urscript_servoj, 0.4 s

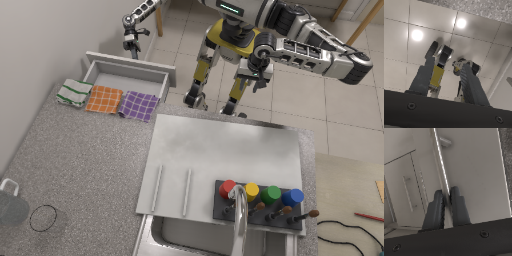R joints -42 37 31 106 -63 55 -167, 319 -356 56, 67 64 -38, 39 14 91, 12. L joints 106 60 -87 129 107 -98 -90, 324 208 266, 0 0 -100, 33 -94 0, 39. Torso joints 367. Base. Camera 920 299 1011, -41 -22 -89, -52 85 3
servoj([-0.7373, 0.6533, 0.5349, 1.8529, -1.0966, 0.9644, -2.9169]) # right
rq_move(228) # right
servoj([1.8558, 1.0437, -1.5191, 2.2440, 1.8735, -1.7117, -1.5743]) # left
rq_move(164) # left
set_torso([0.367])
set_base([0.000, 0.000, 0.0000])

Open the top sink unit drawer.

servoj([-0.7538, 0.5730, 0.6101, 1.8566, -1.1264, 1.0633, -2.9297]) # right
rq_move(242) # right
servoj([1.8566, 1.0435, -1.5187, 2.2449, 1.8738, -1.7121, -1.5734]) # left
